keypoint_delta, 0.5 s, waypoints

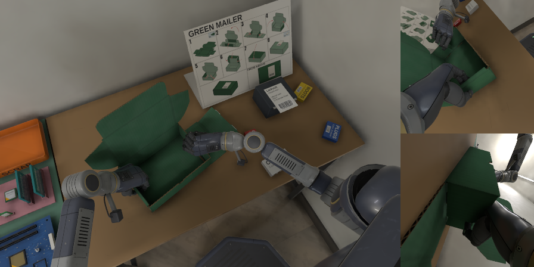R -52 824 430, -66 35 66, -74 -13 -66, 0, tips 16 38 106, 19 51 109, 7 45 63, -10 42 56, -22 42 51. L -206 837 244, -8 100 -3, -79 -8 -61, 3, tips 16 -36 121, 23 -54 122, 6 -54 119, -10 -43 53, -22 -42 50. Base. Camera 883, -1 88 47, 100 1 0

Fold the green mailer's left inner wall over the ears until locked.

R500514498500493503493492497t505522484i505478480m500500501r500499501l501500500 L502522503505500498498500492t501487496i499499500m500494503r500500503l501500500 B500500500
